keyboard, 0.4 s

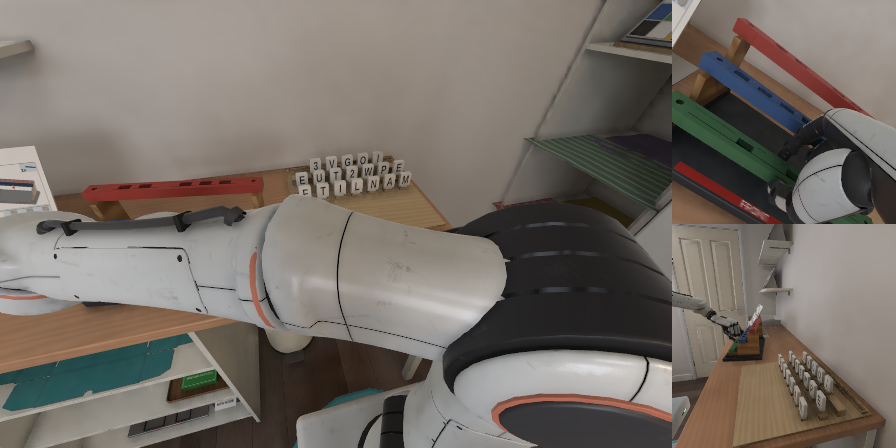R -323 431 340, -3 99 16, -8 -16 98, 5, tips 30 67 172, 32 125 180, 9 62 105, -14 57 94, -30 56 85. Base. Camera 498, 0 66 75, 100 0 0

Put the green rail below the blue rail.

> x4 thumb 1 6 -2 index -1 4 -1
